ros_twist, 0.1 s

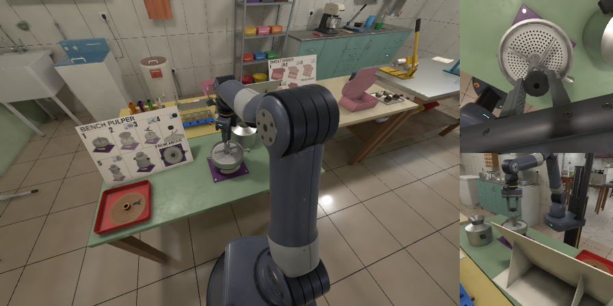R 524 196 213, 1 0 -100, 95 -32 1, 34. Camera 20 158 675, 66 3 -75, 5 -100 0

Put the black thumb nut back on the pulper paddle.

twist: {linear: {x: 0.001, y: 0.006, z: -0.013}, angular: {x: 0.00, y: 0.00, z: 0.00}}
gripper: {position: 0.022}
